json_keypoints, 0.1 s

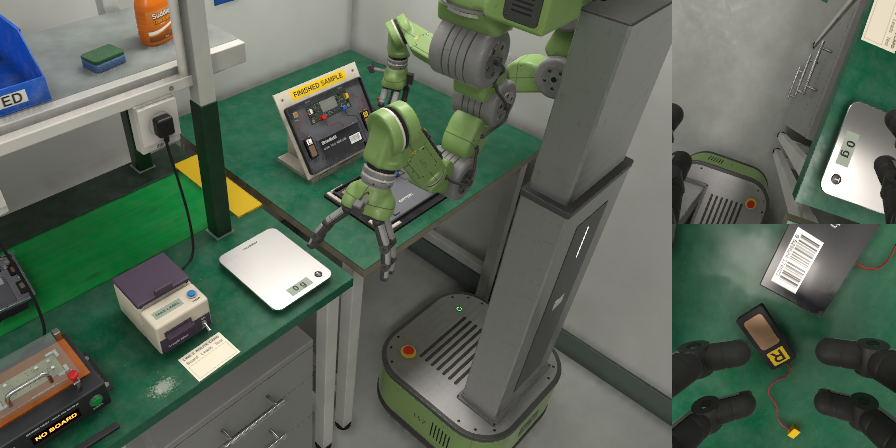R 531 -155 810, 0 0 -100, 37 -93 0, 36, tips 18 -26 131, 18 26 131, -18 27 131, -18 -26 131. L 58 508 967, -3 38 -93, 93 34 11, 126, tips 18 74 147, 18 -74 147, -18 -74 147, -18 74 147. Base. Camera -489 1109 1746, 53 -54 -65, -69 -72 3
{"right": {"points": [530.7, -154.8, 929.8, 520.4, -128.9, 809.8, 541.2, -181.4, 809.9], "thumb": [18.4, -26.2, 131.2], "index": [18.4, 26.3, 130.9], "middle": [-18.4, 26.7, 131.2], "ring": [-18.4, -26.3, 130.7]}, "left": {"points": [61.5, 462.4, 1078.5, 126.2, 532.5, 975.4, -10.2, 482.6, 959.4], "thumb": [18.4, 74.0, 146.6], "index": [18.4, -74.1, 146.5], "middle": [-18.4, -74.1, 146.5], "ring": [-18.4, 74.1, 146.5]}, "base": [0.0, 0.0, 0.000]}

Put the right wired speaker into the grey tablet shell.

{"right": {"points": [530.7, -154.9, 931.5, 521.1, -128.7, 811.4, 540.4, -181.7, 811.6], "thumb": [18.4, -26.8, 131.2], "index": [18.4, 26.1, 130.9], "middle": [-18.4, 26.5, 131.2], "ring": [-18.4, -26.2, 130.7]}, "left": {"points": [61.5, 462.4, 1078.5, 126.2, 532.5, 975.4, -10.2, 482.7, 959.4]}, "base": [-0.1, 0.0, 0.000]}
